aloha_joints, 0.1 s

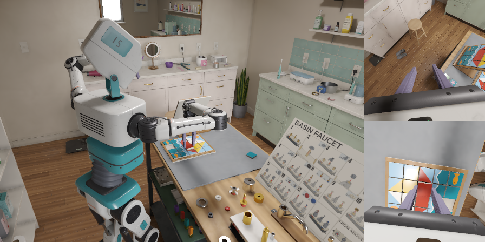R joints 94 43 -100 107 -90 82 4, 438 -184 48, -1 0 -100, -86 51 0, 46. L joints 137 55 -102 101 95 -96 57, 503 321 370, 48 13 -87, 26 -97 0, 55. Torso joints 373. Base. Camera -624 -900 850, 72 52 -45, 59 -81 1
[2.398, 0.961, -1.783, 1.760, 1.666, -1.679, 1.001, 0.43, 1.634, 0.758, -1.747, 1.869, -1.563, 1.436, 0.072, 0.36, 0.373, 0.000, 0.000, 0.000]

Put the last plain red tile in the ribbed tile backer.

[2.398, 0.962, -1.783, 1.760, 1.666, -1.678, 1.001, 0.43, 1.630, 0.756, -1.746, 1.865, -1.566, 1.432, 0.071, 0.28, 0.373, 0.000, 0.000, 0.000]
